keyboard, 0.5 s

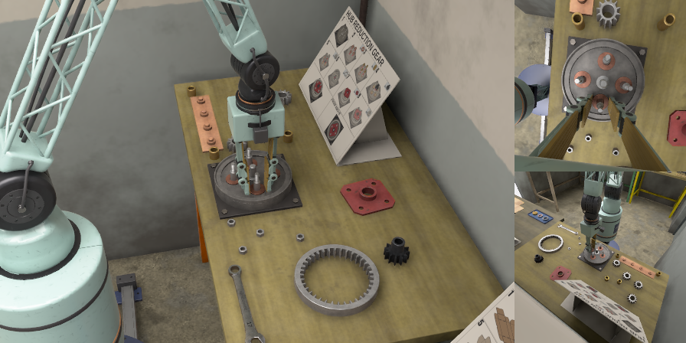R -14 1082 1221, 0 100 0, 98 0 21, 41. Camera 1938, -1 65 76, 100 1 0

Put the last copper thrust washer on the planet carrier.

> r18 z15
